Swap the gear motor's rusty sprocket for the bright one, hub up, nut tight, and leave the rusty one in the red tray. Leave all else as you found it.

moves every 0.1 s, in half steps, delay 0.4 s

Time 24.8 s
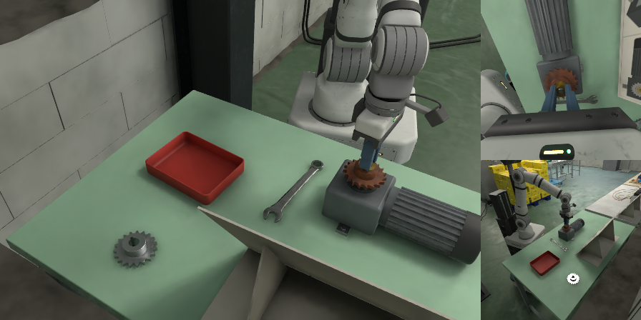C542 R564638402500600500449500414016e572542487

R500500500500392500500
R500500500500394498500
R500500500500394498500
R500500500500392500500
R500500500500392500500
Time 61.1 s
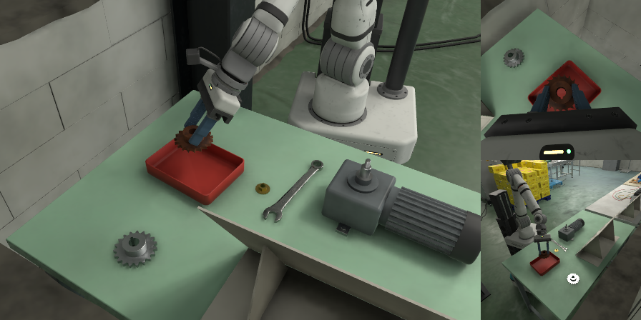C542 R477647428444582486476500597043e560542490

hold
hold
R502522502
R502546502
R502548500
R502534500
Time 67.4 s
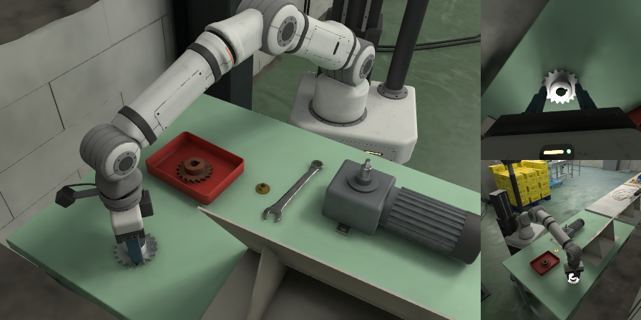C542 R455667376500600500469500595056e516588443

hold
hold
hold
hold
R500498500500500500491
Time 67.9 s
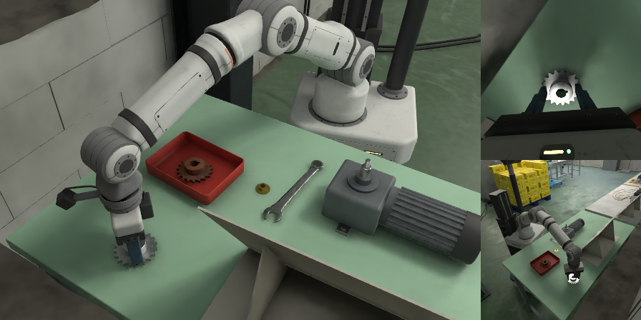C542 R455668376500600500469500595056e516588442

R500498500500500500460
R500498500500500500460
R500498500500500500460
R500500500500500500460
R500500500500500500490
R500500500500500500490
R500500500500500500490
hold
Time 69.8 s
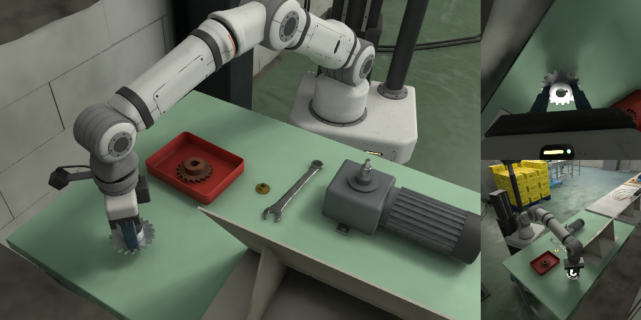C542 R455655376500600500476500597044e517586444

R578440528500522500500
R590464534500524500500
R596482538500524500500
R598490538502524500500
R600494536502522500500
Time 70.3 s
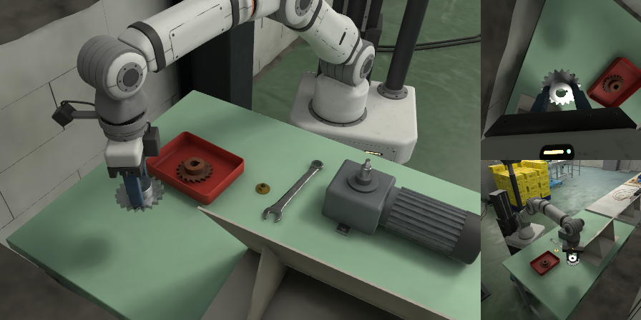C542 R464630379500600500497500600044e523576448

R600496534500522500500
R600496532500524498500
R600496530500524498500
R600498526500522500500
R602496526500522500500
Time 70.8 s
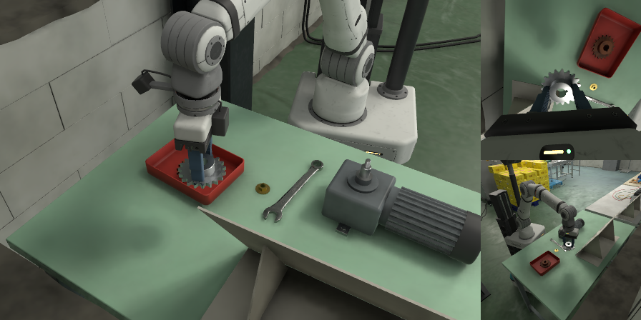C542 R490628388499600500520500598044e542556462

R602496522502524498500
R602496520502524498500
R602496516500522500500
R604496516500522500500
R604496516500524498500
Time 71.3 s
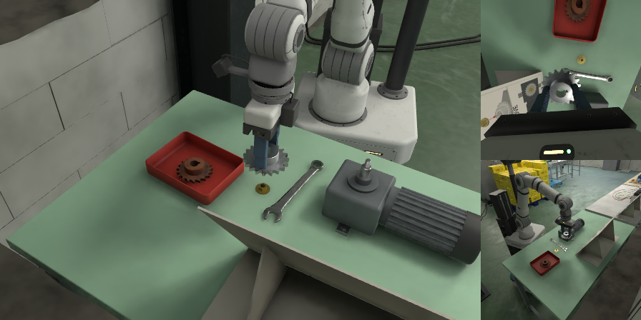C542 R518628396499600500541501591044e558546475

R602498514500524498500
R598500512500522500500
R590506512500520500500
R564514508500516498500
R536520504500510498500
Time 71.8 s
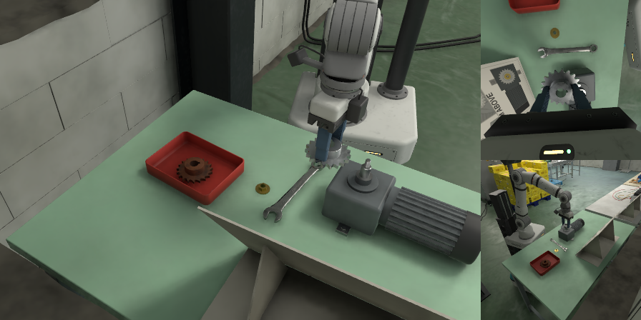C542 R546628400500600500560500580044e568542485

R514514500502506498500
R504504500
R500498500500500500500
hold
hold
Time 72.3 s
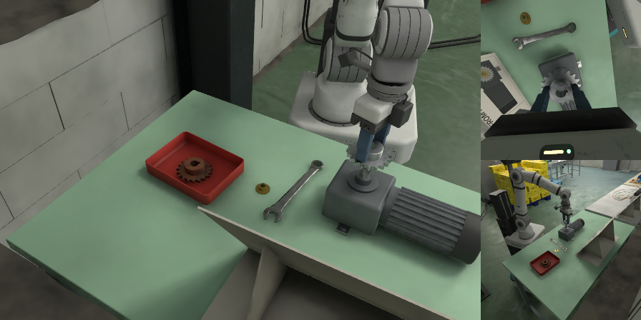C542 R564632402500600500572500570044e572541489

R500502500
R500506500
R500508502
R500510502
R500510500
R500508500
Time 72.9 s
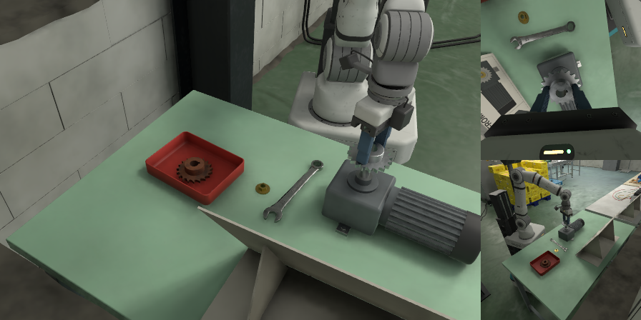C542 R564632402500600500572500570044e572542489

R500508500
R500508500
R500508500
R500508502
R500508502
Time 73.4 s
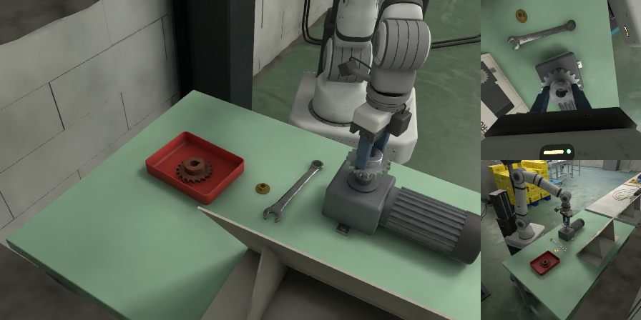C542 R564636402500600500572500570044e572542488

R500508500
R500508500
R500508500
R500508500
R500510500
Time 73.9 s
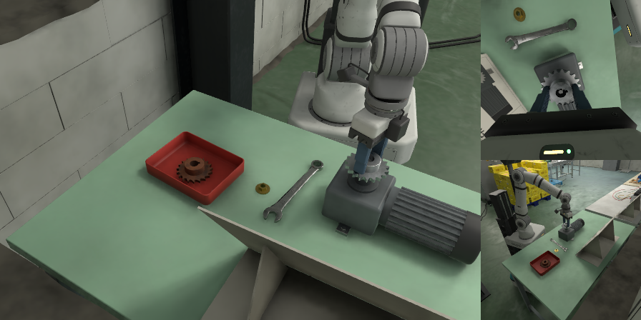C542 R564639402500600500572500570044e572542486

R500510500
R500508500
R500508500
R500510500
R500510500
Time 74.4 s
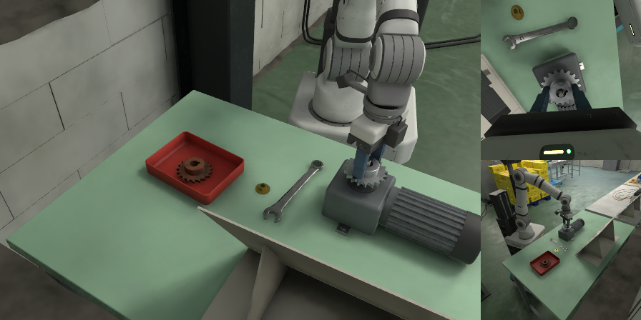C542 R564642402500600500572500570044e572542485

R500512500
R500498500
hold
hold
hold
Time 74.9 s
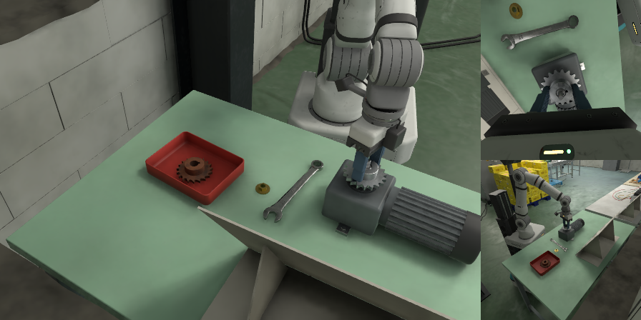C542 R564643402500600499572500570044e572542484

hold
hold
R500500500500500500512
hold
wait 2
R500486502500498500500
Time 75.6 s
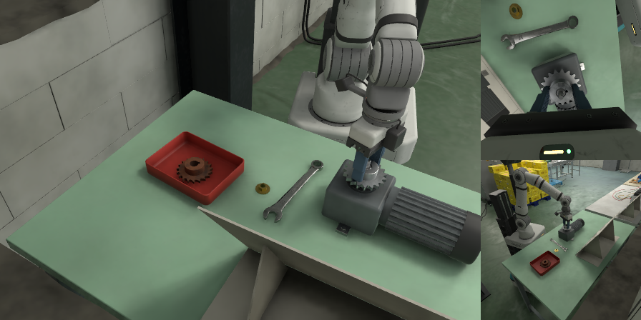C542 R564643402500600500572500570044e572542484

R500462500500496500500
R490446502500488500494
R474444508500476500500
R452458514500468500500
R434480520500466500500
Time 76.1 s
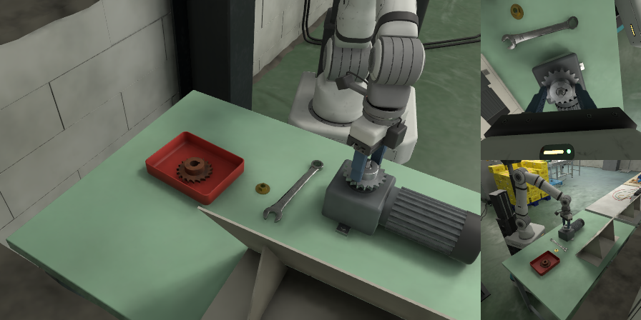C542 R564641402500600500571500571056e572542485

R422496522500466500500
R418500524500466500500
R420500524500466500500
R420502522500466502500
R420508522500466502500
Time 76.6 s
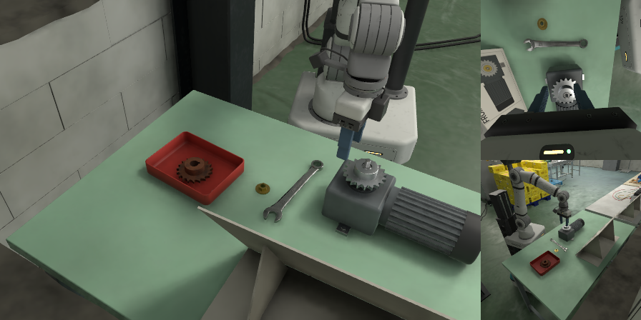C542 R552631406500600500551500586050e571541491

R422518522500464500500
R428532520500464500500
R438548518500466502500
R452562514500466502500
R468574510500466502500
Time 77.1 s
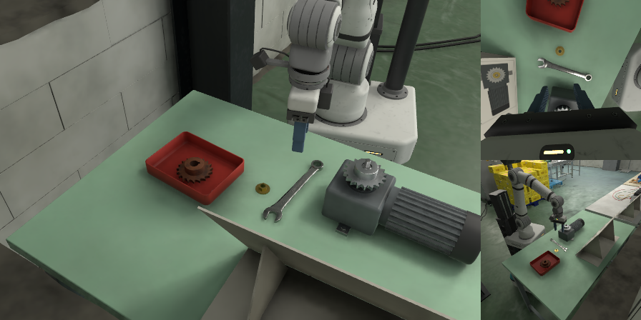C542 R528633413501600500517500598050e566541491

R482578506500466502500
R492574504500468502500
R498560502500474500500
R500544500500482500500
R500526500500490500500
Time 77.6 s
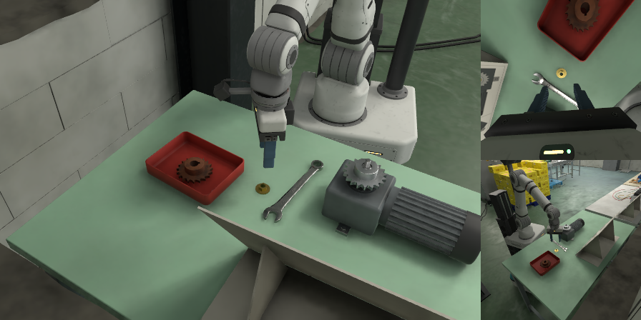C542 R517650416500600500485500599050e559544483

hold
hold
R500500500
hold
hold
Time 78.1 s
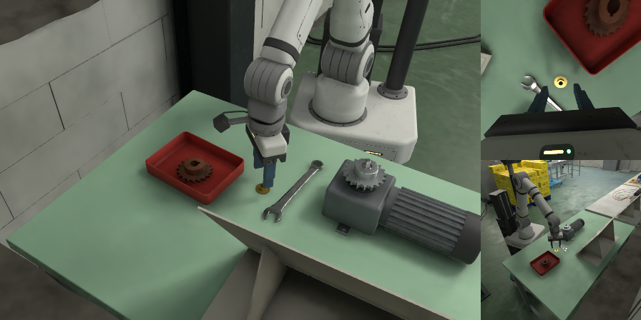C542 R516661416500600501470499595050e556546478

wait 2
R500514500500500500476
R502528500
R502530500
R500524500
R500522500
R500518500
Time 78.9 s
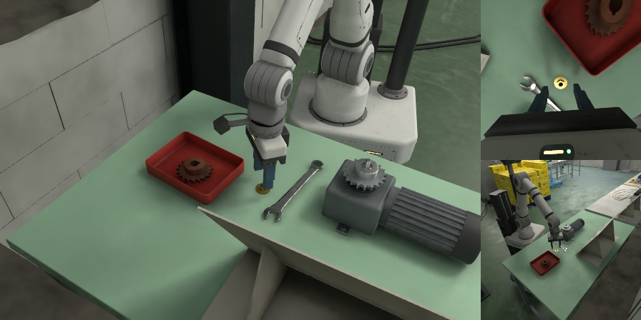C542 R516663416500600501470500595045e556546477

R500510500
hold
R500500500
R500500500498500500486
hold
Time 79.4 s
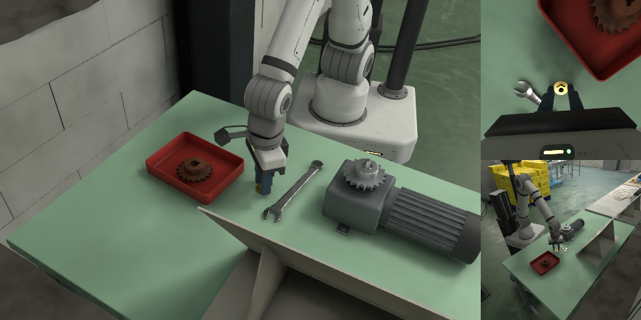C542 R516669416500600501470500595026e553548474

hold
hold
hold
R500498500500500500494
hold
hold
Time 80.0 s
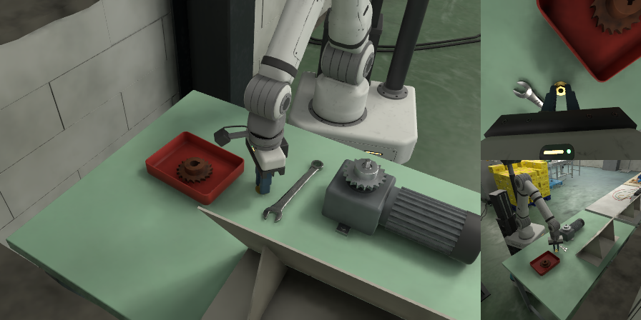C542 R516669416500600500470500595016e553548474

hold
R500470500500494500500
R500438500500486500500
R500410502500478500500
R502398500502472500500
R508392498502468500500
R518396494500466500500
R542408488500468500500
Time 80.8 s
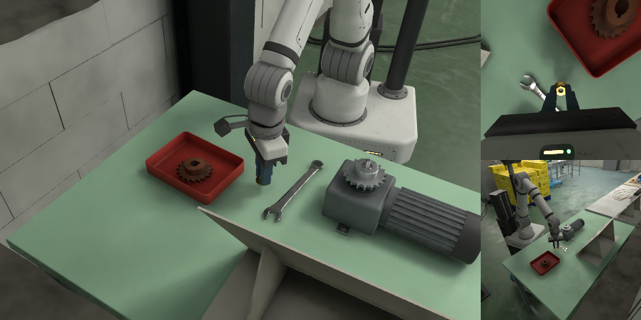C542 R516660416500600500464500593016e556546477

R570426480500468498500
R590454474500466498500
R600476470500468498500
R604490468500468500500
R606498470500468500500
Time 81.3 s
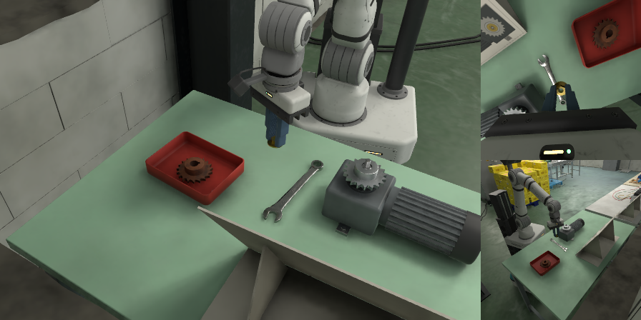C542 R523633414499600500438500578016e564542490

R604504472500468498500
R596506472500470498500
R570516478500478498500
R542524488500484498500
R518518494
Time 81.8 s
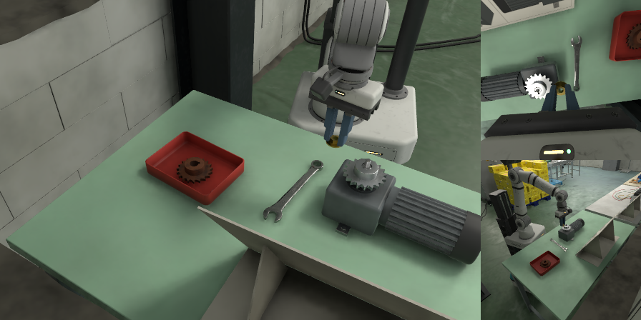C542 R553628405499600500415499553016e571541492

hold
R500502500
hold
hold
R500504500
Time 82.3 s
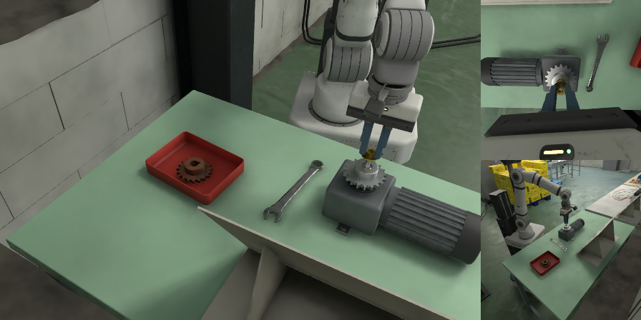C542 R564632402500600500409500541016e572541489

R500510502
R500512502
R500510500
R500510498
R500512500
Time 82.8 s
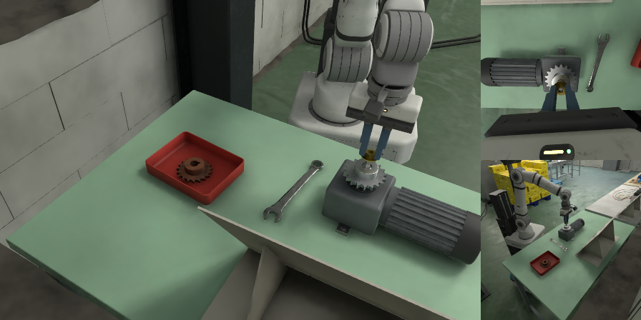C542 R564633402500600500409500542016e572542489

R500512500
R500510500
R500510500
R500508502
hold
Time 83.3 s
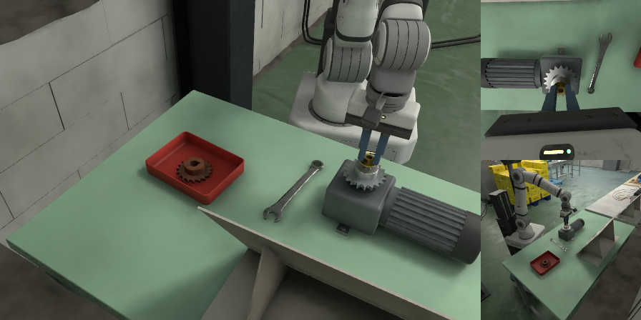C542 R564636402500600500409500542016e572542487

R500500500
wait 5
R500500500500544500500
R500500500500588500500
R500500500500606500500
R500500500500606500500
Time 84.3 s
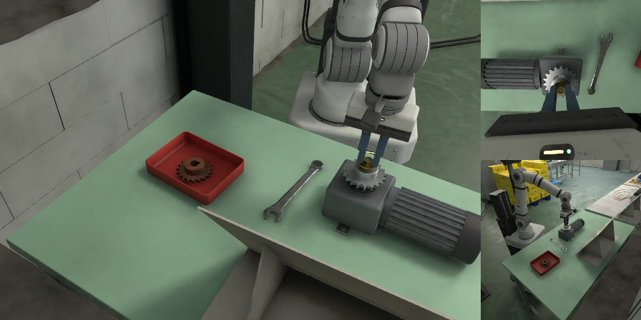C542 R564637402500600500409500542016e572542487

R500500500500606500500
R500500500500606500500
R500500500502606500500
R500500500502608500500
R500500500500608502500
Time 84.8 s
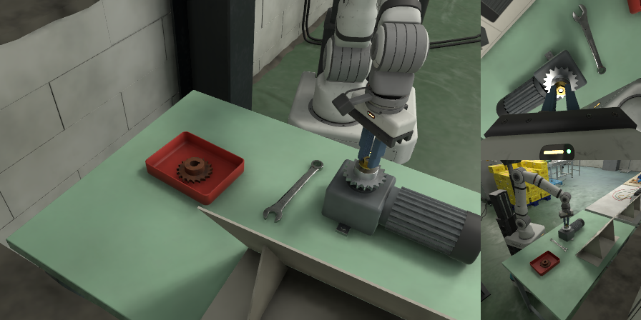C542 R564637402500600500469500595016e572542487

R500500500500606502500
R500500500500606500500
R500500500500608500500
R500500500500608500500
R500500500500606500500
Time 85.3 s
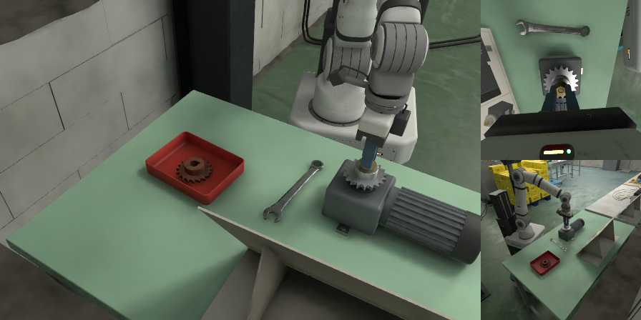C542 R564637402500600500556500583016e572542487

R500500500502606500500
R500500500502606500500
R500500500500608500500
R500500500500608502500
R500500500500606502500
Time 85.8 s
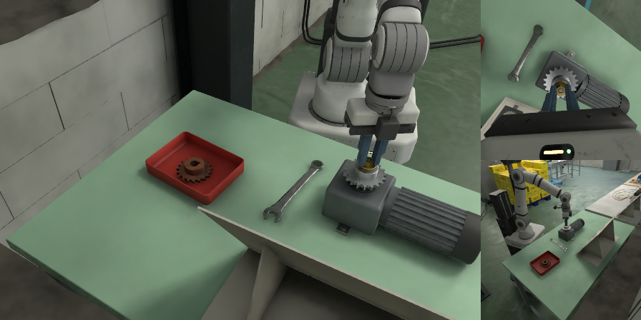C542 R564637402500600500600500498016e572542487

R500500500500606500500
R500500500500608500500
R500500500500608500500
R498500500500606500500
R498502500500606502500
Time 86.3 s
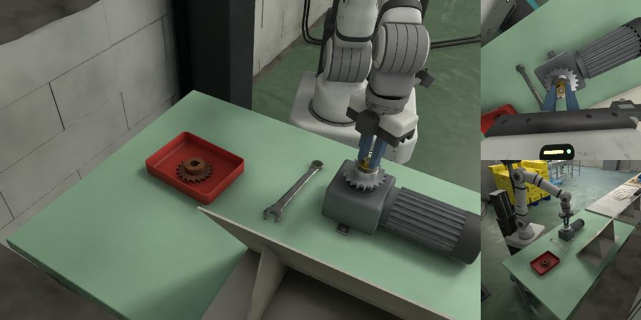C542 R564637402500600500552500414016e572542487

R498502500500606502500
R498502500500600500500
R498500500500562500500
R500500500500522500500
hold
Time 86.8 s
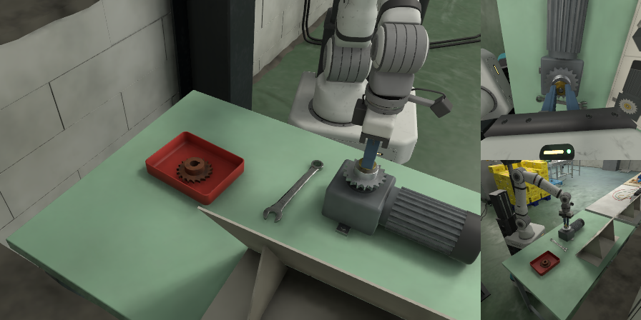C542 R564637402500600500455500411016e572542487

hold
R500500500502500500510
R500500500500500500509
R500500500500500500500
hold
